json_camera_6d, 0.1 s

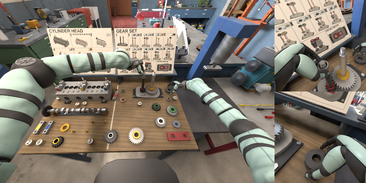R 255 -16 722, -50 58 64, -2 -75 66, 47, tips 13 -1 104, 13 80 105, 5 37 63. L 39 -112 581, 49 63 60, -16 74 -65, 11, tips 12 -23 104, 12 -56 105, 5 -38 53. Base. Head -1 41. Camera 549, 0 -66 -75
{"right": {"position": [0.255, -0.016, 0.722], "rotation": [-0.866, -0.319, -0.386, -0.020, -0.749, 0.663], "gripper": 0.047, "thumb": [0.013, -0.001, 0.104], "index": [0.013, 0.080, 0.105], "middle": [0.005, 0.037, 0.063]}, "left": {"position": [0.039, -0.112, 0.581], "rotation": [0.855, -0.228, -0.466, -0.158, 0.742, -0.652], "gripper": 0.011, "thumb": [0.012, -0.023, 0.104], "index": [0.012, -0.056, 0.105], "middle": [0.005, -0.038, 0.053]}, "base": [0.000, 0.000, 0.000], "head": [-0.022, 0.720]}

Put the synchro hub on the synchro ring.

{"right": {"position": [0.255, -0.016, 0.722], "rotation": [-0.866, -0.318, -0.386, -0.020, -0.749, 0.662], "gripper": 0.046, "thumb": [0.013, -0.002, 0.104], "index": [0.013, 0.079, 0.105], "middle": [0.005, 0.036, 0.062]}, "left": {"position": [0.039, -0.091, 0.605], "rotation": [0.855, -0.227, -0.465, -0.157, 0.742, -0.651], "gripper": 0.000, "thumb": [0.014, -0.042, 0.098], "index": [0.015, -0.038, 0.099], "middle": [0.005, -0.038, 0.053]}, "base": [0.000, 0.000, 0.000], "head": [-0.023, 0.720]}
